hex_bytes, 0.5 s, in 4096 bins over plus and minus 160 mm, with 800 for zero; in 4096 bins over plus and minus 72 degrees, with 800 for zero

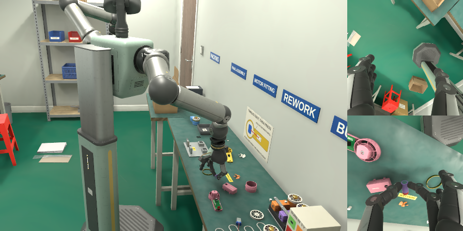R 218 676 1064, 7 99 12, -57 -6 82, 9, tips 0 -15 145, 23 79 145, 0 12 146, -23 79 145. L -388 353 1910, 0 100 0, 71 0 -71, 126, tips 0 76 145, 23 -74 147, 0 -74 147, -23 -74 147. Base. Camera 727, 1 35 94, 100 -4 0

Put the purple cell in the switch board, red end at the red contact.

96E62B7098857C7C1AFFF8008008008008008008008008008007EF8007FB7FF7FF800800800000800800800800800800800800800800800800800800800
